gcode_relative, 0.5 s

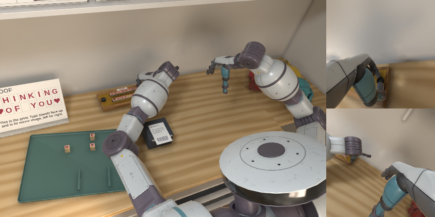R 720 -282 245, 0 0 -100, 100 0 0, 119, tips 21 -14 152, 30 130 154, 6 130 155. L 964 -21 27, 6 4 -100, -82 -58 -7, 7, tips 24 -38 132, 26 -77 135, 9 -54 91. Base. Camera -13 418 1018, 60 -35 -72, -39 -91 12

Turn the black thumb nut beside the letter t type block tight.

T2 G91 G1 X0.0 Y0.0 Z0.0 A0.0 B0.0 C0.0 S0.0
T2 M100 (thumb) 1.2 -8.6 -2.5
T2 M100 (index) 1.6 5.8 -2.4
T2 M100 (middle) 0.0 -0.1 -6.2
